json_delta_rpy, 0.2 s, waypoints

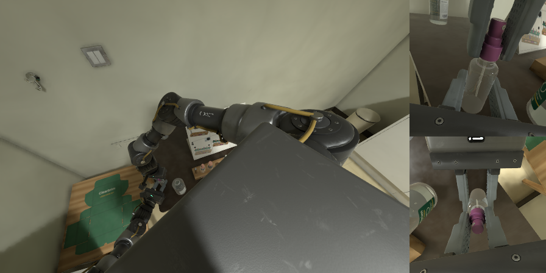R 464 -45 97, 0 0 -100, 76 65 0, 21. L 467 -50 38, 47 -86 -22, -88 -48 0, 31. Base. Head -44 54. Camera 102 -50 864, 42 -41 -81, -70 -72 0

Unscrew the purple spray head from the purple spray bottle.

{"right": {"position": {"x": 0.1, "y": 0.0, "z": 16.9}, "rotation": {"roll": 0.0, "pitch": 0.0, "yaw": -9.5}, "grip": 0.11}, "left": {"rotation": {"roll": 0.1, "pitch": 0.0, "yaw": 0.0}, "grip": 0.20}, "base": {"forward": -0.1, "left": 0.0, "turn_left": 0.0}, "head": {"pan": 0.1, "tilt": 0.0}}
